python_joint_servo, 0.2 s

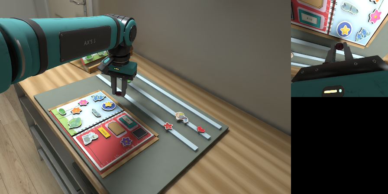R joints -19 13 87 0 80 -7, 747 242 77, 0 1 -100, -44 90 1, 24. Camera 345 -199 492, 64 50 -59, 66 -74 9
arm.servo_j([-0.337, 0.222, 1.514, 0.006, 1.397, -0.121])
arm.gripper.move(0.024)

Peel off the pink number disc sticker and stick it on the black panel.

arm.servo_j([-0.259, 0.151, 1.606, 0.001, 1.380, -0.199])
arm.gripper.move(0.000)
